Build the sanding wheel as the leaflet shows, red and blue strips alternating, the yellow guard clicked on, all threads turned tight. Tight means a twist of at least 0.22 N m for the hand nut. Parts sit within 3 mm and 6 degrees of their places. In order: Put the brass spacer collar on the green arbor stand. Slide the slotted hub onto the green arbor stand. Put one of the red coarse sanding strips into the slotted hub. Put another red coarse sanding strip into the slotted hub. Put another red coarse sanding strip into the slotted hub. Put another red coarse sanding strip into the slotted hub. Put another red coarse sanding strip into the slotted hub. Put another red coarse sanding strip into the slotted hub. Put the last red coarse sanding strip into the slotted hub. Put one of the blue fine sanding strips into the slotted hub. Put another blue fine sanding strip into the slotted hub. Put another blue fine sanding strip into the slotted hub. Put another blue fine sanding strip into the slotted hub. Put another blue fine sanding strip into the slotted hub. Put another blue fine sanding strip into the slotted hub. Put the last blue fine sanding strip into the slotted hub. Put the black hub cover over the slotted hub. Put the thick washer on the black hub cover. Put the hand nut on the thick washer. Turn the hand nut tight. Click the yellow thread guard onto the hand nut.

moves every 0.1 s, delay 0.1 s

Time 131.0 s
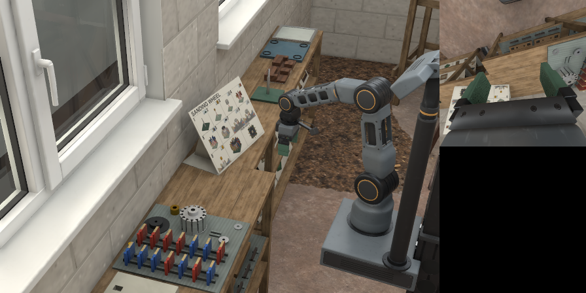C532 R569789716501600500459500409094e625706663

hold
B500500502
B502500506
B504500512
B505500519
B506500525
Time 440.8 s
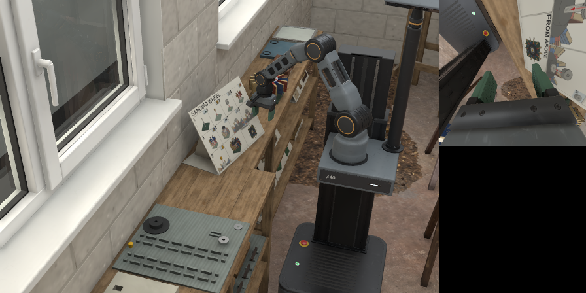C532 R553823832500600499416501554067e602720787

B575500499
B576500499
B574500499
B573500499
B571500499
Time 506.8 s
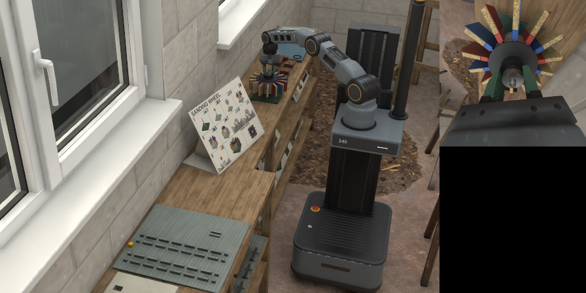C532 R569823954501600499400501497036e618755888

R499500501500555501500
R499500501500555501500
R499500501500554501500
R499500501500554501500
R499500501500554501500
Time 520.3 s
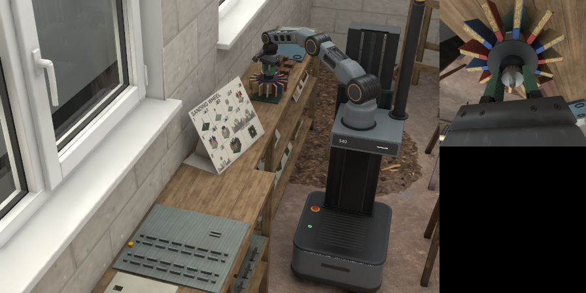C532 R570823955501600500432501573036e618755888

R497500499500534501500
R497500499500527501500
R497500499500523501500
R497500500500521501500
R497500500500521501500
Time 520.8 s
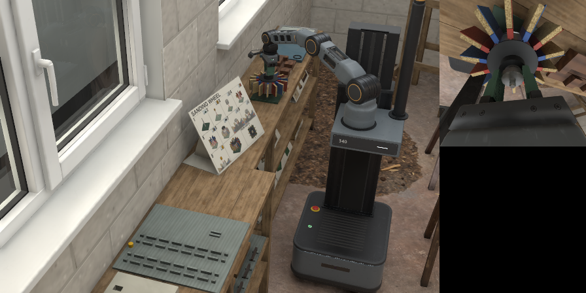C532 R570823955501600500480501598036e618755888

R497500500500522501500
R497500500500522501500
R497500500500522501500
R498500500500517501500
R498500501500510501500
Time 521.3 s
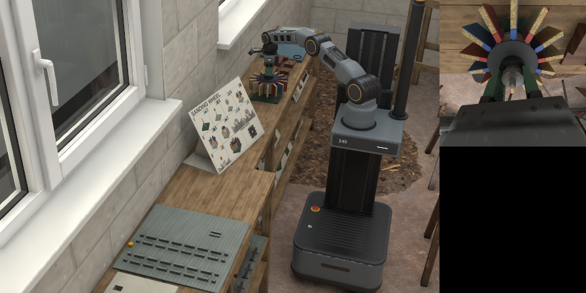C532 R570823955501600499516500599037e618755888

hold
hold
R499500500500501501510
hold
hold
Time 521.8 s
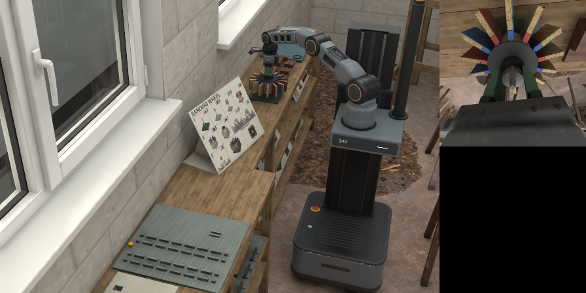C532 R569823955500600499521501598037e618755888

R499500500500501500500
hold
hold
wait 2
R500490500
R500479499500500500479
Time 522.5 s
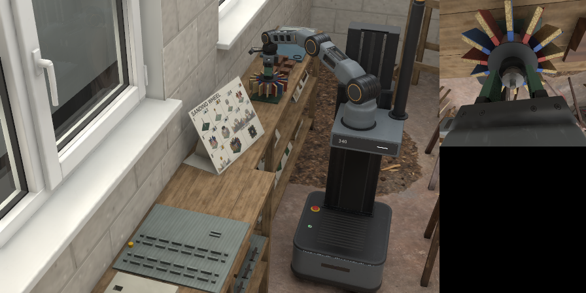C532 R569823955500600499522500598047e618756888

R500472496500497500500
R501472491500492499500
R501475481500484498500
R502477471500476496500
R502481461501467495500
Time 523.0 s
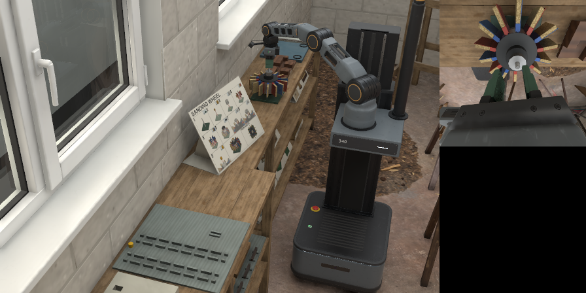C532 R569810951501600500509500600031e619747884

R502484456501462495500
R502488458501465495500
R501492465501470496500
R501495476501478497500
R501497484501486498500
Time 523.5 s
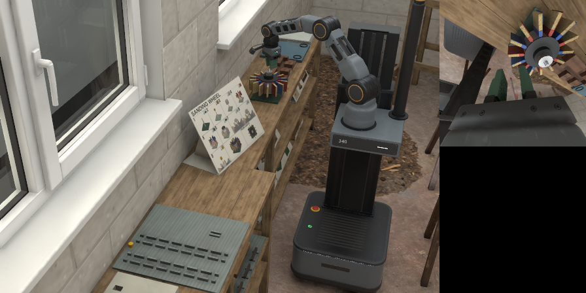C532 R570803930508600505450500587026e622728869

R500498492500493499500
R500500497
hold
hold
hold
B502500500
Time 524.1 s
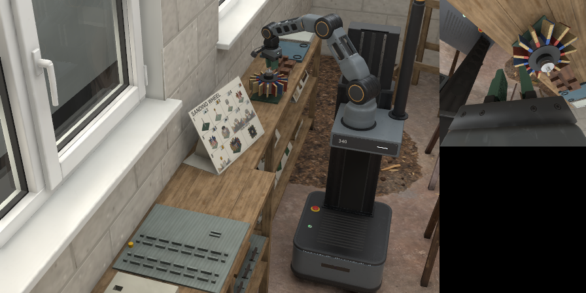C532 R571802926509599507439500579026e623725866

B507500500
B512500500
B518500500
B522500500
B527500500
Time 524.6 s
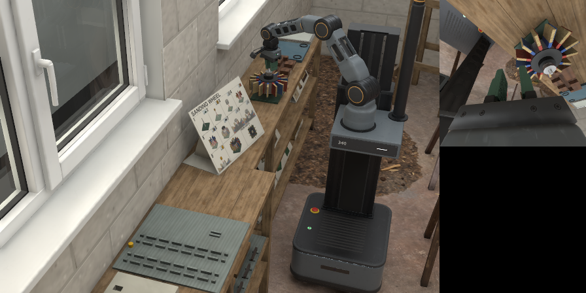C532 R569802921509599506439500579026e622725861

B532500500
B537500500
B541500500
B546500500
B550500500
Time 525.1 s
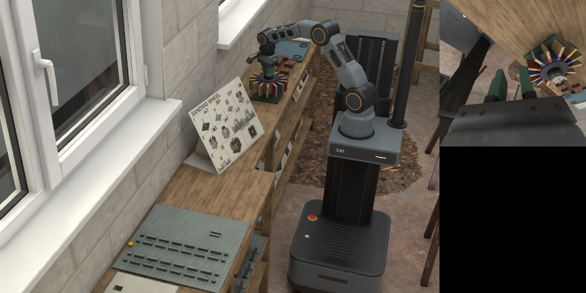C532 R564802904509599506439500579026e616725844

B553500500
B557500500
B560500500
B563500500
B567500500
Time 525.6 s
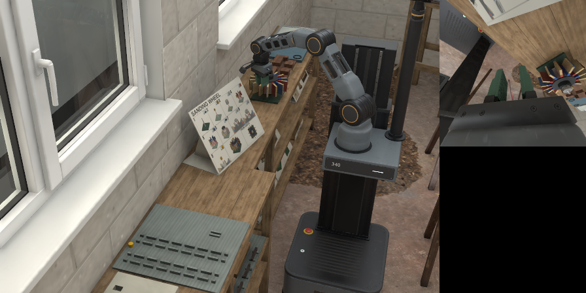C532 R554802876509599507439500579026e607725817

B569500500
B570500499
B572500499
B574500499
B574500500
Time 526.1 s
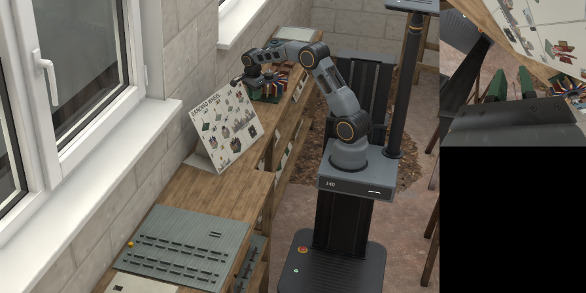C532 R543802841509599506439501580026e595725781

B576500500
B576500500
B575500500
B576500500
B575500500
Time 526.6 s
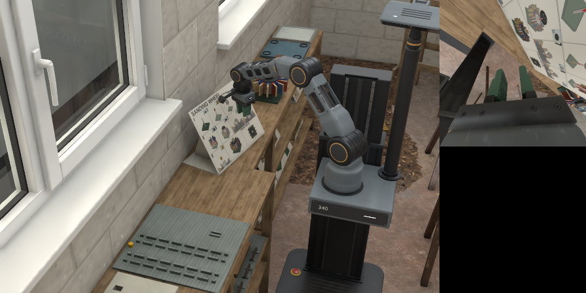C532 R530802803509599506439500580026e583725743

B574500499
B573500499
B571500500
B568500500
B565500500
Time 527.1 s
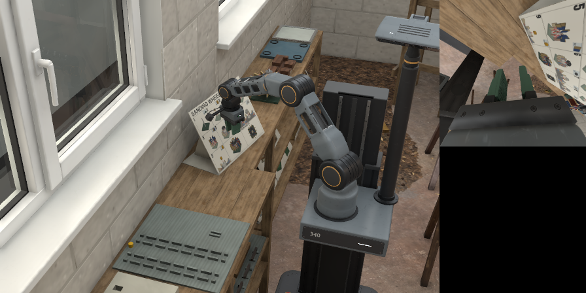C532 R518802765509599507439500580026e570725706

B563500500
B560500500
B557500500
B553500499
B549500499
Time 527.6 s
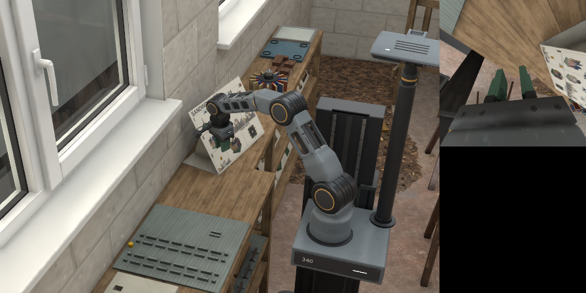C532 R507802734509599507439500580026e560725674

B545500500
B541500500
B537500500
B531500500
B527500500
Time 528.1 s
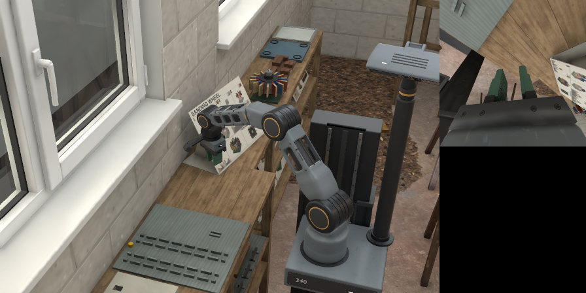C532 R500802711509599507440500580026e552725652

B522500500
B517500500
B512500500
B507500500
hold
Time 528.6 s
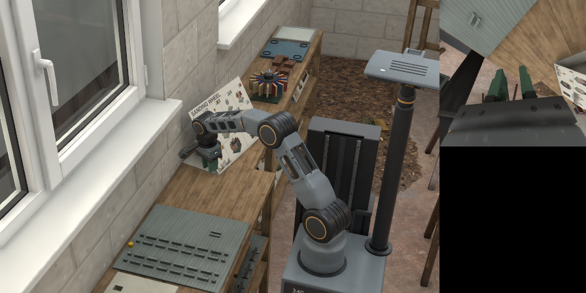C532 R496802701509599507440500580026e549725641

hold
hold
hold
R494504496500495499500
R486509491501488499500
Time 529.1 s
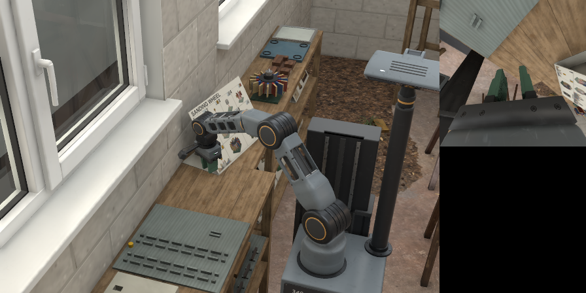C532 R496802700509599507440500580026e548725641

R476514484502480498500
R468519479503474498500
R460524475504468498500
R455527472504464498500
R452528470505461498500
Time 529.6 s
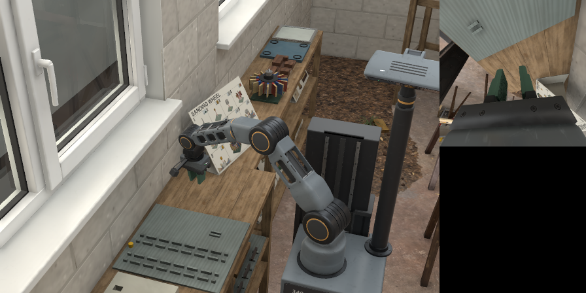C532 R482811692509599514413500550026e541729637

R452528470506461499500
R452528470505461501500
R451528470505461501500
R451528470505461502500
R451528469505461503500
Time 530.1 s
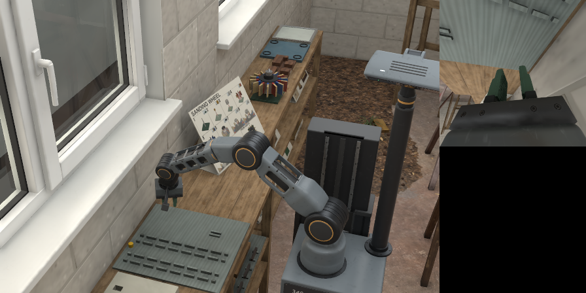C532 R457826676496597525402501480026e527739631

R451527468505461504500
R453526469504463504500
R458524473503467504500
R465520478503472504500
R474514484502479503500
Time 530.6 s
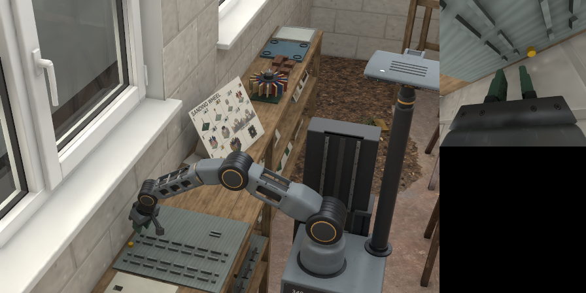C532 R432840660474594521437500422026e517754626

R483509489501486502500
R492504495
hold
R500500500
hold
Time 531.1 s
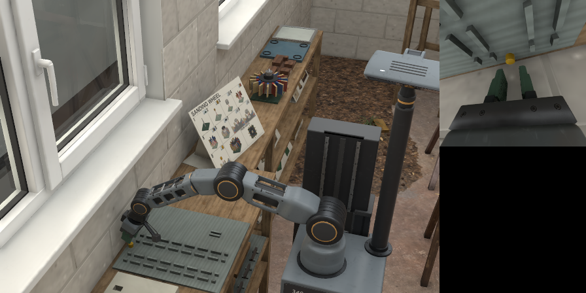C532 R424845654467593517456500410026e514762624

R500501500
R500508501
R500516502500500500474
R499520502
R499517501
R500510500
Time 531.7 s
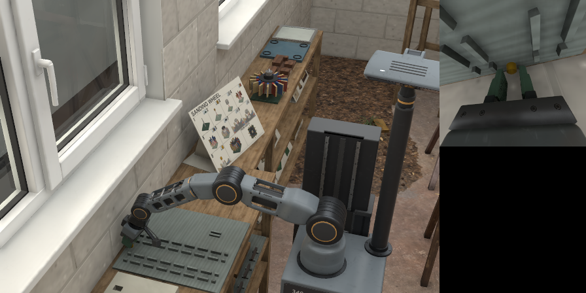C532 R423851655467593517456500410026e513766625

hold
hold
hold
hold
R501491501
R504481503
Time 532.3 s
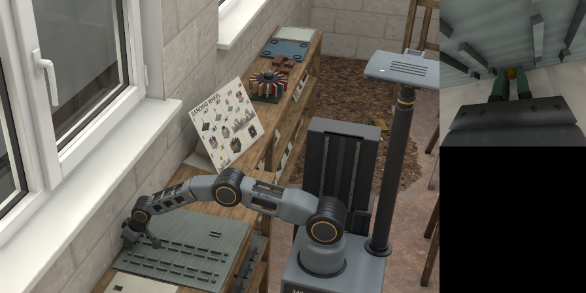C532 R423853655467593517456500410017e512768625

R515473510500501500500
R526471517500502500500
R536469524500503500500
R543470529500503499500
R547471531499503499500
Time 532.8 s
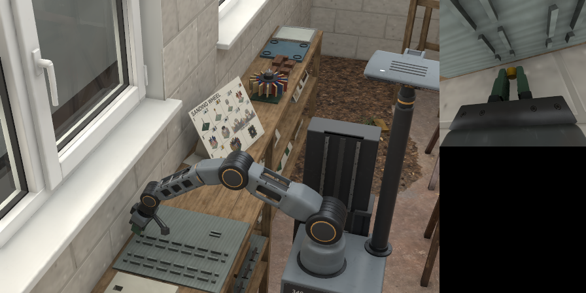C532 R434840662466592518453500411017e519751628

R548473531499504499500
R548474531500504500500
R548474532500504499500
R549474533500504499500
R549474532500504499500
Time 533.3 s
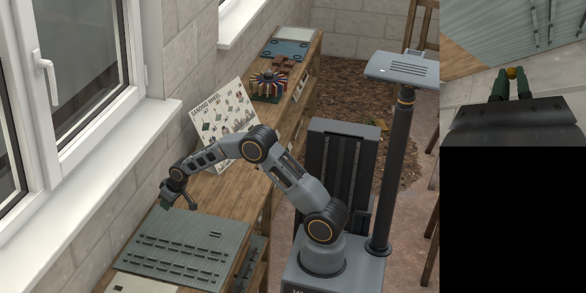C532 R459825678468593519448499415017e535731633

R549475532500504500500
R548475532500504500500
R545477530500503499500
R541478527500503499500
R532483521
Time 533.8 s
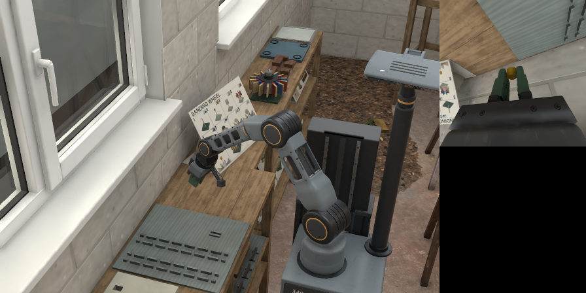C532 R484811695469593521442499418017e552720635

R521489514500502500500
R510496508
R503499503
hold
hold
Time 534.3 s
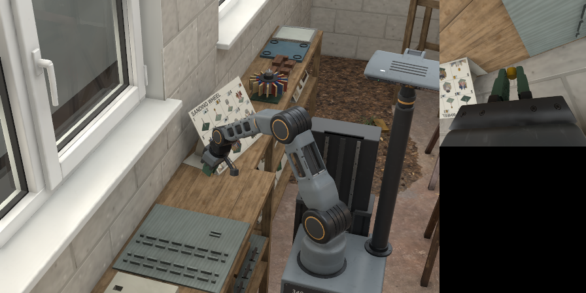C532 R494806701470593522440499420017e558717635

B499500500
B496500500
B491500500
B485500500
B480500500
